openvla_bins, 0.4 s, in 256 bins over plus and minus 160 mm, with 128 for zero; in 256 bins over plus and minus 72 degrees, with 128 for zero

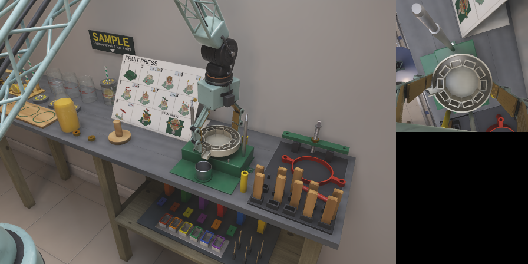R 72 31 1120, 2 83 56, 79 -36 50, 165. Camera 737, -2 -83 -56

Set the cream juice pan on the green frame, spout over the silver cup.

127 137 134 128 128 128 236
